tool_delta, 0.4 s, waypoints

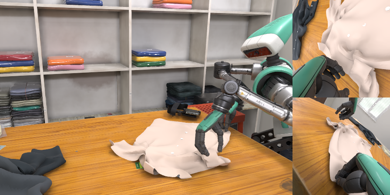R 381 465 1135, -13 99 -12, -71 -17 -68, 0, tips 15 44 124, 21 51 126, 4 44 124, -13 47 122, -28 49 109. L 235 413 812, 26 93 -27, 96 -28 -3, 31, tips 14 -24 124, 22 -69 126, 3 -70 126, -13 -69 122, -27 -72 110. Camera 484, 0 27 96, 100 -1 0

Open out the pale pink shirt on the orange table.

R500500500500500500500t507541474i497474486m501492494r500500500l500500500 L510483499494490489499t500500500i499500500m500499500r500500500l500500500
